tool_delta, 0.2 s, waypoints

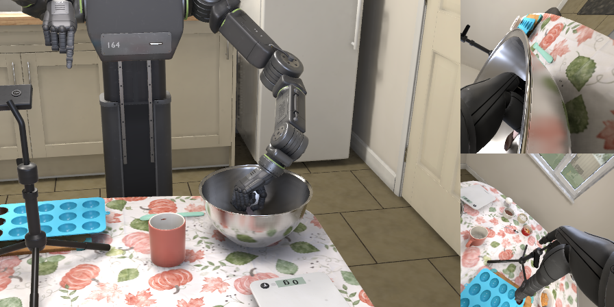R -331 348 1310, 0 100 0, 19 0 -98, 61, tips 13 -11 103, 13 89 104, 5 37 63, -8 34 56, -18 32 50. L 53 739 1365, 1 99 -14, 98 2 20, 4, tips 15 -26 91, 15 -47 91, 5 -38 54, -8 -35 49, -18 -34 44. Camera 772, 1 39 92, 100 -1 0

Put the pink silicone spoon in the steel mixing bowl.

R507497510500500500498t500503501i500498501m500499501r500500500l500500500 L500500500500500500496t500496499i501502499m500500500r500501501l500500500
